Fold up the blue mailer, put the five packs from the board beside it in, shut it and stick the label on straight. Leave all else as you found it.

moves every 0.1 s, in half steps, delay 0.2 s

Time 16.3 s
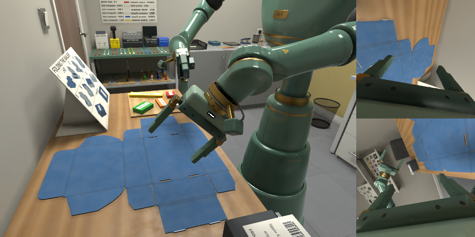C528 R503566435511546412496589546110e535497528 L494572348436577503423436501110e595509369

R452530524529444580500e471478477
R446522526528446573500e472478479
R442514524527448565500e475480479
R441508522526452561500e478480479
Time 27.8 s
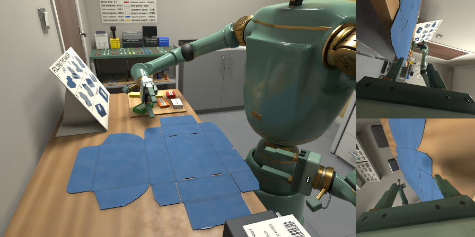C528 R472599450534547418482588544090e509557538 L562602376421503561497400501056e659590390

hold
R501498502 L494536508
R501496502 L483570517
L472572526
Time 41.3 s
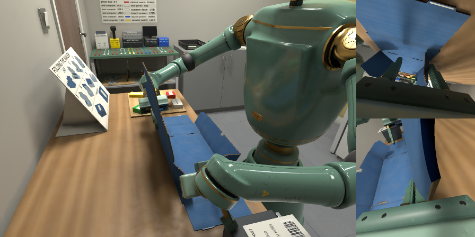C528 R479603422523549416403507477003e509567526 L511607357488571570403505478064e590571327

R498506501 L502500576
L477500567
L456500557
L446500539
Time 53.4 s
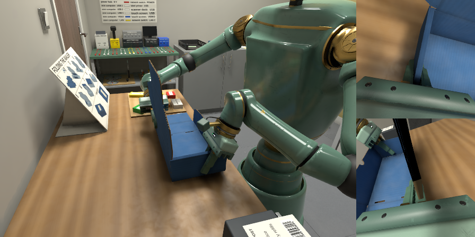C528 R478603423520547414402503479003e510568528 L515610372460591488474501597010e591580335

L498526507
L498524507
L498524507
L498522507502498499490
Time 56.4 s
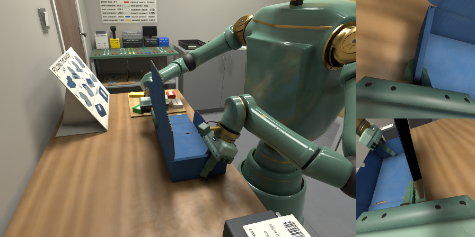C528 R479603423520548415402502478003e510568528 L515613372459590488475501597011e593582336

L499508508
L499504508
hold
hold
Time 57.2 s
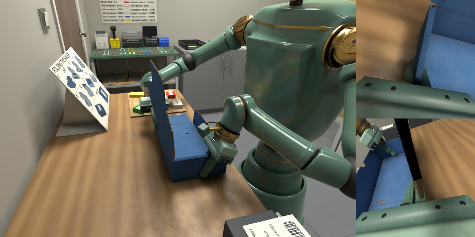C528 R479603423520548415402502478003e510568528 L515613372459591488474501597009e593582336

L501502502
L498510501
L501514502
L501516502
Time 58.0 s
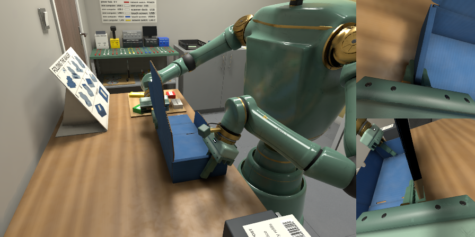C528 R479603422520548415402503478003e510568527 L515614371459591489475500597009e594582335

L501500502
hold
hold
hold
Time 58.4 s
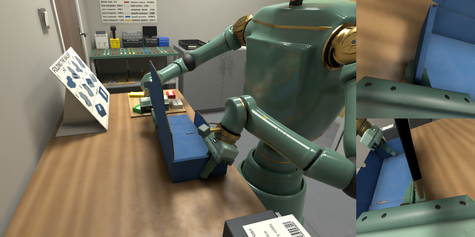C528 R479603422521548415402503478003e510568528 L515614371459591489474500597009e594582335

L498496501500500500514
L498494501
L500494500500498500491
hold
hold
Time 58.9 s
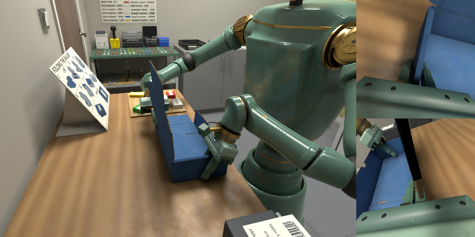C528 R479603422521548415402503478003e510568527 L515613371459591489475500597023e594582335

hold
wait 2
L500500500500500500496
hold
hold
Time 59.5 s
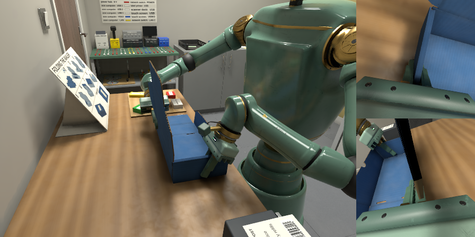C528 R479603422521548415403503478003e510568527 L515613371459591489474500597011e594582335

hold
L500502503
L500508503
L500514503
L498518501
L501522502
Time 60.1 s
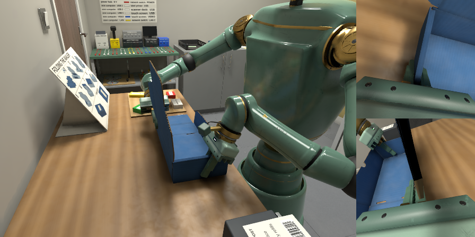C528 R479603422521548415402503478003e510568527 L515613371459591489474500597009e594582335

L501522502
hold
hold
L498518501
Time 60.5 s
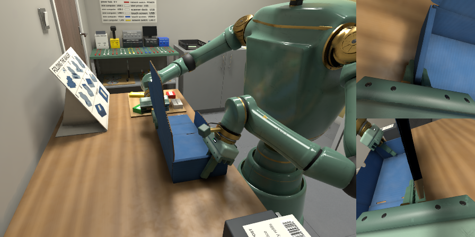C528 R479603422521548415402503478003e510568527 L515614371459591489474500597009e594582335

hold
hold
hold
R499500498500500500500
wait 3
R499500498500500500540 L498516501501500502495
R499500498500500500540
R499502498500500500540
R500502500500500500527
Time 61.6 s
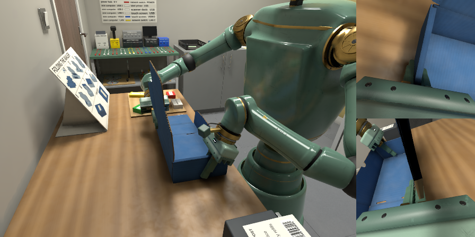C528 R479603422521548415402503478010e510568527 L515614371459591489474500597009e594582335

hold
hold
R499504514508500501500 L498514501
R496514552524496501500 L498508501
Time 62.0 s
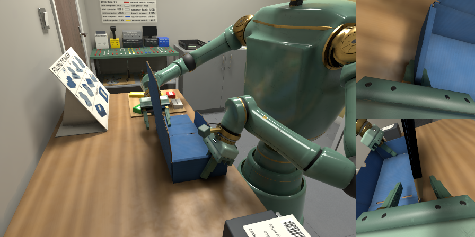C528 R479603422521548415402503478068e510568527 L515614371459591489474500597009e594582335

R494520585535494502500 L498504501
R493520599538492503500
R505516589533494502500
R535506556518496500500
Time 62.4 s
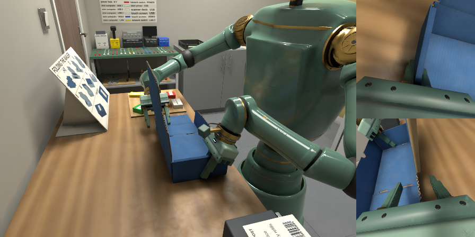C528 R479606432522560423403505477068e509563532 L515614371459591489474500597009e594582335

R562498522
R571496499
R570496482 L500504500500498500500
R566496464
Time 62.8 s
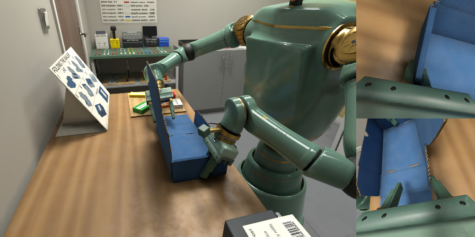C528 R485607444523570433404508475068e511557541 L515614371459591489475500597009e594582335

R556496449
R546496439
R527498432
R498502424
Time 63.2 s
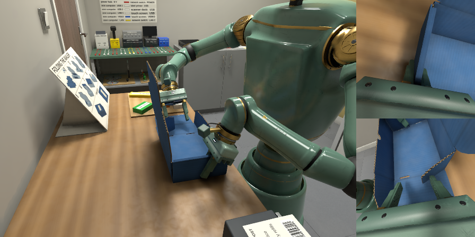C528 R498606438523571433404508475068e511559541 L515614371459591489475500597009e594582335

R472504427
R455504441
R454504463
R469502484
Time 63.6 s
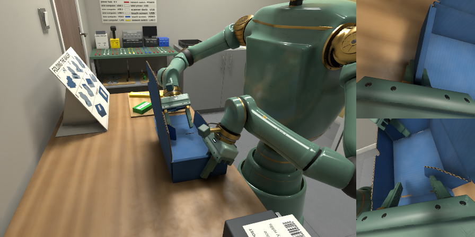C528 R499607422524570433404509474068e507563528 L515614371459591489474500596009e594582336

R483500514
R484500562499500506500
R482500605499500508460
R482500623498500507460
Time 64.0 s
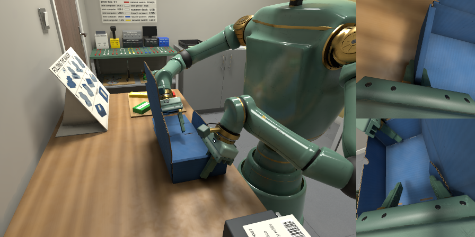C528 R492607419524570433404508474068e505562523 L515614371460591489473500596009e594582336

R492500623498500507460
R514502615498500507461
R542502602498500507500
R573504577498500507500
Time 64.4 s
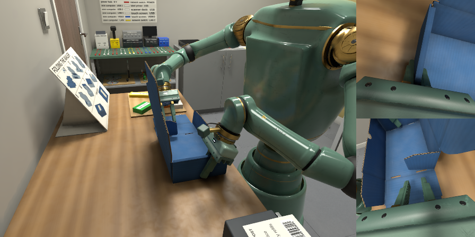C528 R489607442520571432403502474028e512558542 L515614371460591489474500597009e594582336

R594506555498500507500
R604506539498500507500
R599504517498498507500
R575502478499498506500
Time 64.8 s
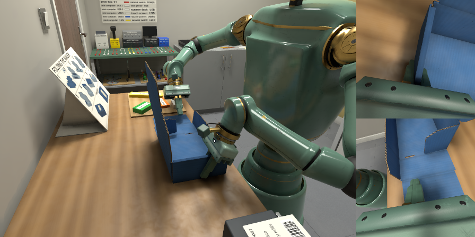C528 R502608459515571431403496475000e524551560 L515614371460591489474500597009e594582336

R542500450498500504500
R501498453
R470496463
R452494459
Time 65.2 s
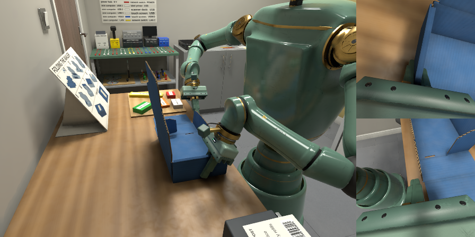C528 R518609456512571430404491475000e528551562 L515614371460591489474500597009e594582336

R451494449e459522453
R462494438
R475494428
R480494421
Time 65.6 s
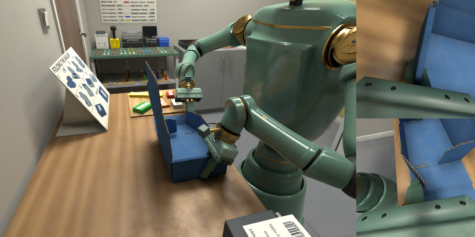C528 R510608447512570430404491475000e521556554 L515614371460591489474500597009e594582336

R494496423
R528500433
R556504449
R567504471
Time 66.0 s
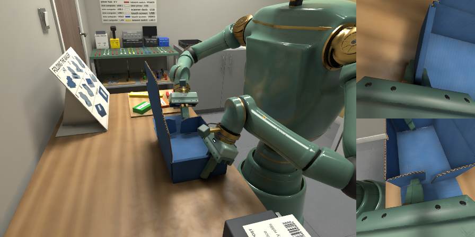C528 R506607432512571430404492475000e513563541 L515614371460591489473500596009e594582336

R556504490
R533502499
R507498518500498500500
R478496559
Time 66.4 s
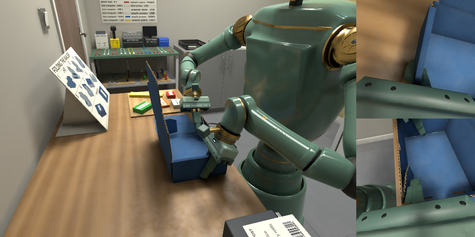C528 R517608424512571430404491475000e513568535 L515614371460591490475500597009e594582335

R455492593502506493500
R450490600507524477500
R452492590511544460500
R458494581515558446500
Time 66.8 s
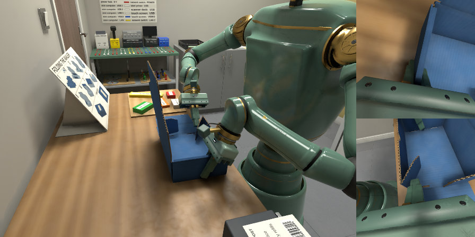C528 R514607435512571430403493476000e516562545 L515614371460591490475500597009e594582335

R461494576516566438500
R462494574518566436500
R462494574518566436500
R462494574518568436500
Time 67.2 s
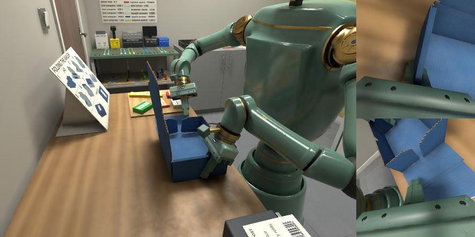C528 R505605453511573433405529515000e523554557 L515614371460591490474500597009e594582335

R465496575518568436500
R469498576518566436500
R476500566515556446500
R488500536509532470500
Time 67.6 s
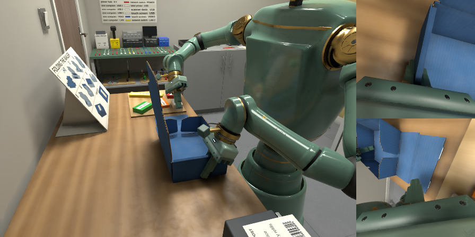C528 R497604469514576436447560560000e527547564 L515614371460591490474500597009e594582335

hold
R500500500
hold
L500504500501500502500
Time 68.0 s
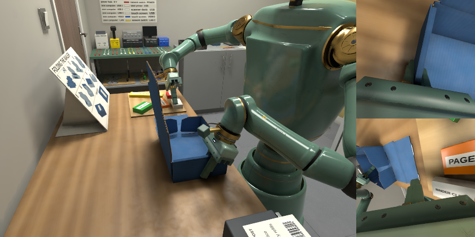C528 R494604478516576437481565573000e530543566 L515614371460591490474500597009e594582335

R502500499 L500504500508500504500
L502504499517500505500
L500504497523498507500
R502502496497500500500 L500502497525498508500
R503504487487500497500 L502502499518500506500
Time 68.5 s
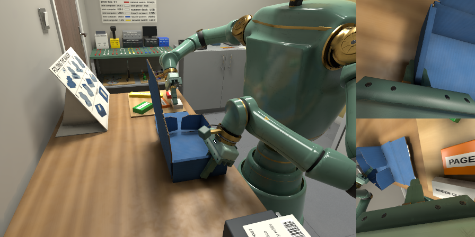C528 R494604478516576437480565573000e530543566 L515614371458591495475494597009e596581334

R507504474481500495500 L502502499508500504500
R512500451478500495500
R516496441479500494500e486524483 L500502500498500501500
R514492450486500496500 L500502500489500499500
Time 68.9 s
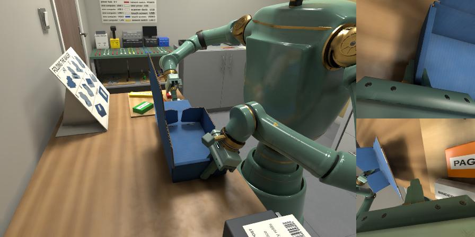C528 R495605475518571432482571568000e530545566 L515614371455589506474480595009e601580332

R509490467490500498500 L500504500479500496500
R508492475490500498500 L498504501475500495500
R509498470490500498500 L498504504481500495500
R509504464 L498504504489500499500
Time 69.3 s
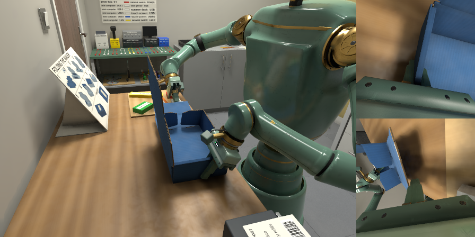C528 R497604465520562424484578560000e527549563 L515614371457590499474489596009e598581333

R513504459496500498500 L500504503494500499500
R517496448
R515488449
R513480453
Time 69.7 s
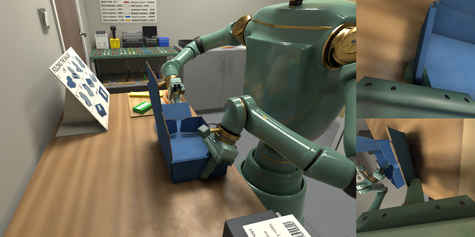C528 R499604459521558421485581556000e526553560 L515614371460591489474500597009e594582335

R512476454
R513476453
R512478454
R512480457
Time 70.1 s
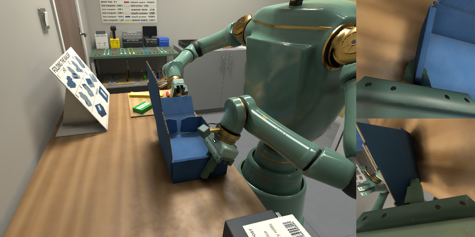C528 R502600449521558421485582556000e522556556 L515614371460591489474500597009e594582335

R511484460
R511486460
R511488466498500501514
R507494474498500501508
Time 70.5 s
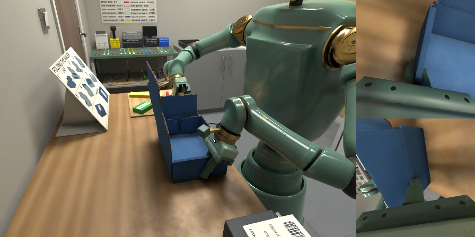C528 R504596440521558421486582556000e518558550 L515614371460591489474500597009e594582335

R506500479500500500518
R506502482
R506502479500500500540
R508502481501500502529
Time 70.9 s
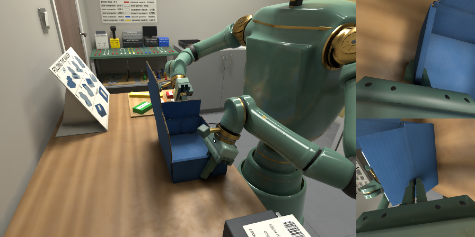C528 R505595434521557421485582555006e516560546 L515614371460591489474500597009e594582335

R506508482507500502525
R504520486514500504500
R504530486522500505500
R504536489529498507500 L500504503
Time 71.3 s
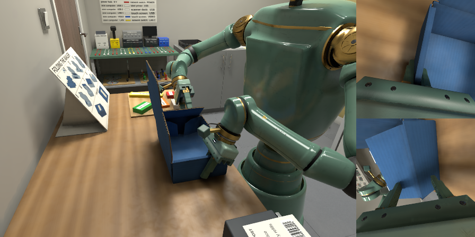C528 R506596431520559422485581557076e514561543 L515614371460591489474500597009e594582335

R502542493533500509504 L500504503501500502500
R499544498540500511500
R498544504544500513486
R497540513549500512500
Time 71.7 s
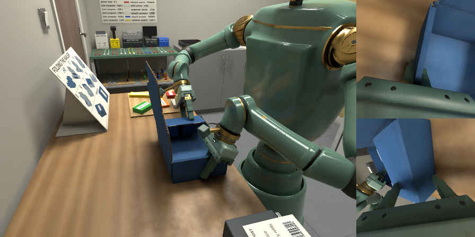C528 R507603428517573434481568571080e509561536 L515614371460591489474500597009e594582335

R497534518554502513474
R494518515557500516500
R496508514557500516488
R494502512554500515500
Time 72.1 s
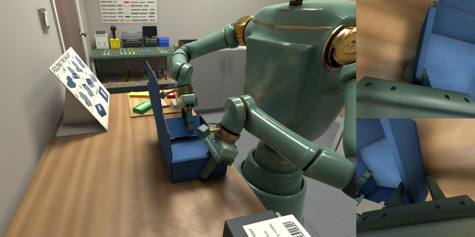C528 R507610430510592461477540589046e502556523 L515614371460591489474500597009e594582335

R490498510539502520488
R478496505512502534500
R467494504491502543488
R463494505484502547500e496474514
